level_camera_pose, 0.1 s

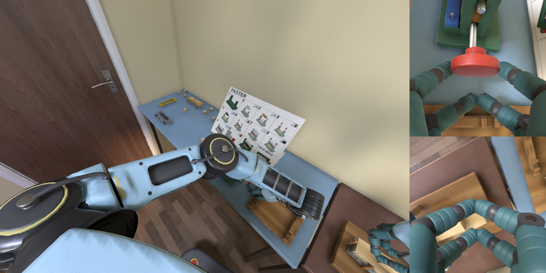R 440 445 42, 0 100 0, -29 0 96, 0, tips 19 -7 128, 19 3 127, -19 5 127, -19 -6 127. L 217 570 279, -32 73 61, 72 -23 65, 42, tips 19 27 131, 19 -31 131, -19 -7 125, -19 7 125. Base. Camera 636, 0 71 71, 100 0 0
R610611260500600500471500596000t500500500i500500500m500500500r500500500 L554642320468573561572477565042t500500500i500500500m500500500r500500500 B500500500

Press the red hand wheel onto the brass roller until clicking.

Rt500501500i500499500m500499500r500502500 L553650322468572562573476564027t500481495i500530490m500501500r500498499
